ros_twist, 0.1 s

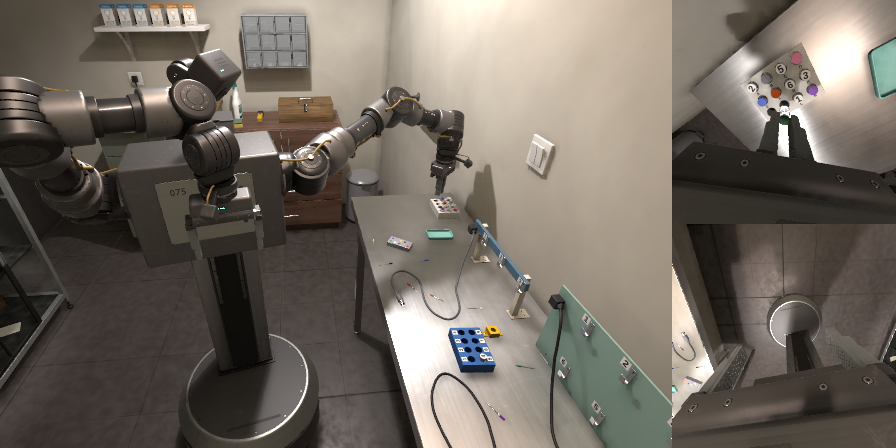R 315 33 307, 0 0 -100, 0 -100 0, 110. L -135 825 86, 0 0 -100, 53 -85 0, 13. Base. Camera 955 54 757, -80 26 -55, 30 95 1

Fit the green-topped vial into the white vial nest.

right_twist: {linear: {x: 0.000, y: 0.000, z: 0.000}, angular: {x: 0.00, y: 0.00, z: 0.00}}
right_gripper: {position: 0.110}
left_twist: {linear: {x: 0.000, y: 0.000, z: 0.000}, angular: {x: 0.00, y: 0.00, z: 0.00}}
left_gripper: {position: 0.000}
cmd_vel: {linear: {x: 0.000, y: 0.000}, angular: {z: 0.00}}
